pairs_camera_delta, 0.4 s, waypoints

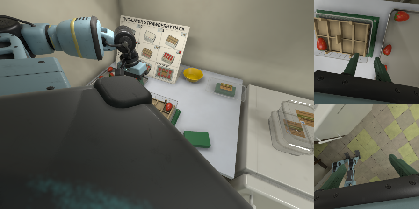R 426 382 102, 0 65 76, 60 61 -52, 110. L -89 -76 599, 9 68 73, -85 -33 42, 39. Base. Head 53 50. Camera 525, 0 -65 -76

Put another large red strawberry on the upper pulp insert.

R: position x=+0 y=+0 z=+0 rotation rx=-0.1 ry=+0.0 rz=+0.0 | L: position x=-58 y=+5 z=+48 rotation rx=-0.6 ry=+2.1 rz=+1.6 | base forward=+0 left=+0 turn_left=+0.0
